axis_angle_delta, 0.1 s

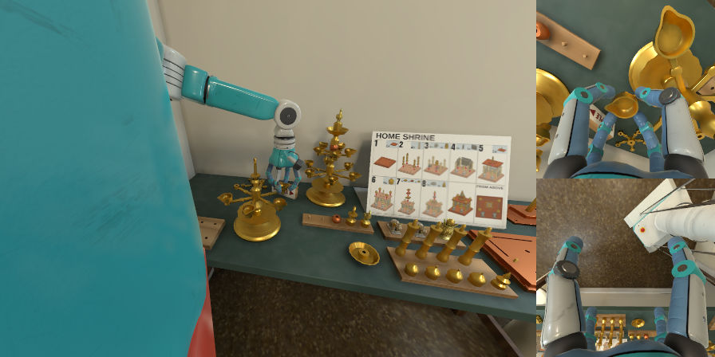R 276 -151 251, 0 0 -100, -8 100 0, 126, tips 0 -73 123, 72 0 123, 0 72 123, -72 0 123. L 403 478 136, 0 0 -100, -81 -58 0, 38, tips 0 25 123, 27 0 123, 0 -25 123, -24 0 123. Base. Head 60 28. Camera 122 79 421, 44 76 -47, 87 -50 0

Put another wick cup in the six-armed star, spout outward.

right position: 0.0 0.0 0.0; rotation: 0.15 0.63 -0.76 0.1
left position: 0.2 0.0 1.0; rotation: 0.11 -0.99 0.03 0.1; gripper: 4.2; thumb: 0.0 0.2 0.0; index: 0.1 0.0 0.0; middle: 0.0 -0.2 0.0; ring: -0.3 0.0 0.0
base: 0.0 0.0 0.0
